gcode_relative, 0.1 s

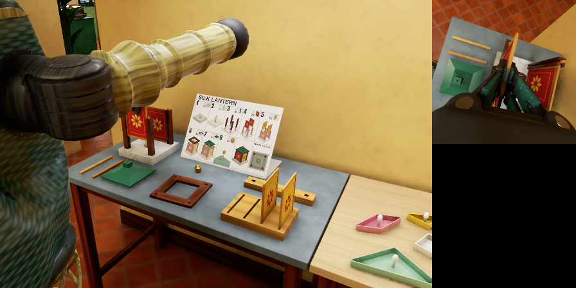R 893 23 238, 15 44 -88, 94 -33 0, 3. Base. Camera -474 -565 718, 90 16 -41, 17 -98 0

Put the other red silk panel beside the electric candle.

G91 G1 X-0.3 Y0.0 Z-15.2 A0.0 B0.0 C0.0 S0.2
